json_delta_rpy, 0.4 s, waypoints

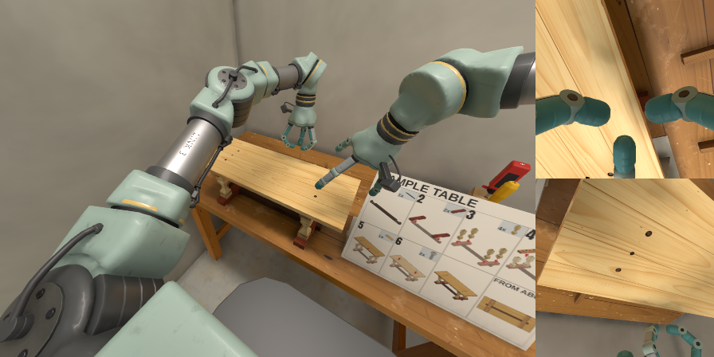R 502 66 290, 20 35 -92, -6 94 34, 142, tips 0 -82 147, 71 41 146, -71 41 147. L 638 252 240, -7 0 -100, 98 19 -7, 29, tips 0 25 133, 18 -10 132, -18 -11 133. Base. Head 32 40. Camera 99 45 575, 65 40 -65, 53 -85 0

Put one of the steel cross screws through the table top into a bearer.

{"right": {"position": {"x": -0.6, "y": 0.0, "z": -0.6}, "rotation": {"roll": 0.1, "pitch": 0.0, "yaw": -0.2}, "index": {"index_x": 0.3, "index_y": 0.3, "index_z": -0.1}, "middle": {"middle_x": -0.2, "middle_y": 0.0, "middle_z": 0.3}}, "left": {"position": {"x": 0.9, "y": -0.7, "z": -0.7}, "rotation": {"roll": -0.1, "pitch": 0.0, "yaw": -0.1}, "grip": 0.14, "thumb": {"thumb_x": 0.0, "thumb_y": -5.4, "thumb_z": -0.9}, "index": {"index_x": -4.8, "index_y": 2.5, "index_z": -2.4}, "middle": {"middle_x": 4.9, "middle_y": 2.9, "middle_z": -2.4}}, "base": {"forward": 0.0, "left": 0.2, "turn_left": 0.0}}
